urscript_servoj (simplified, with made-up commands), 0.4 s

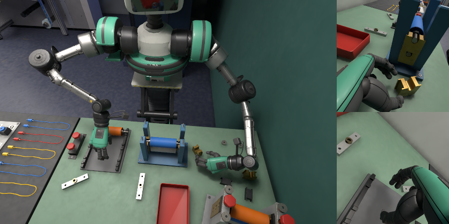R joints 75 66 -97 128 33 -68 78, 422 -198 100, -1 -5 -100, 100 -3 0, 59, tips 15 10 124, 24 83 126, 7 84 125, -10 40 66, -21 39 59. L joints 39 48 -46 62 117 -90 -47, 399 259 52, -63 -37 -68, -50 87 -1, 44, tips 15 -17 124, 24 -76 126, 7 -76 125, -10 -40 66, -21 -39 60. Torso joints 360. Base. Camera 775 98 849, -62 -3 -78, -6 100 1
right: servoj([1.3132, 1.1496, -1.6938, 2.2366, 0.5799, -1.1878, 1.3529])
right: rq_move(99)
right: set_thumb([0.015, 0.010, 0.124])
right: set_index([0.024, 0.083, 0.126])
right: set_middle([0.007, 0.084, 0.125])
right: set_ring([-0.010, 0.040, 0.066])
right: set_little([-0.021, 0.039, 0.059])
left: servoj([0.6826, 0.8350, -0.7949, 1.0759, 2.0419, -1.5774, -0.8159])
left: rq_move(138)
left: set_thumb([0.015, -0.017, 0.124])
left: set_index([0.024, -0.076, 0.126])
left: set_middle([0.007, -0.076, 0.125])
left: set_ring([-0.010, -0.040, 0.066])
left: set_little([-0.021, -0.039, 0.060])
set_torso([0.360])
set_base([0.000, 0.000, 0.0000])

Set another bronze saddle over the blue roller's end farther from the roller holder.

right: servoj([1.3132, 1.1493, -1.6937, 2.2356, 0.5804, -1.1874, 1.3524])
left: servoj([0.6114, 0.8510, -0.7910, 1.1380, 2.0428, -1.5227, -0.8268])
left: rq_move(174)
left: set_thumb([0.015, -0.021, 0.124])
left: set_index([0.024, -0.072, 0.125])
left: set_middle([0.007, -0.072, 0.125])
left: set_ring([-0.010, -0.040, 0.067])
left: set_little([-0.021, -0.040, 0.060])
set_base([0.000, 0.000, -0.0001])
